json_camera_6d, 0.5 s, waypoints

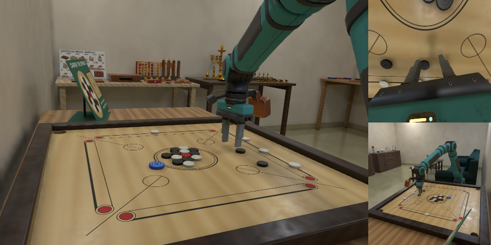R 149 57 881, -6 97 23, -60 -22 77, 45. Base. Camera 289, 5 -97 -23
{"arm": {"position": [0.149, 0.057, 0.881], "rotation": [-0.802, 0.093, -0.590, -0.595, -0.216, 0.774], "gripper": 0.045}, "base": [0.000, 0.000, 0.000]}

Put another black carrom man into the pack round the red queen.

{"arm": {"position": [0.189, 0.066, 0.886], "rotation": [-0.802, 0.096, -0.589, -0.595, -0.214, 0.775], "gripper": 0.045}, "base": [0.000, 0.000, 0.000]}
